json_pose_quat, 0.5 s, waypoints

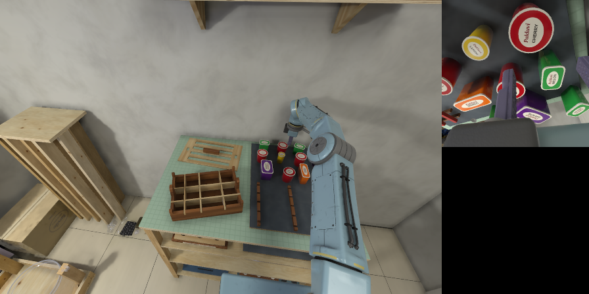R 773 -50 116, 0 0 -100, 97 -25 0, 64. Camera 22 196 739, 73 10 -68, 13 -99 0
{"arm": {"position": [0.773, -0.050, 0.116], "rotation": [0.001, -0.792, -0.611, -0.002], "gripper": 0.064}}

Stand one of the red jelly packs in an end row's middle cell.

{"arm": {"position": [0.776, -0.025, 0.085], "rotation": [0.001, -0.794, -0.608, -0.002]}}
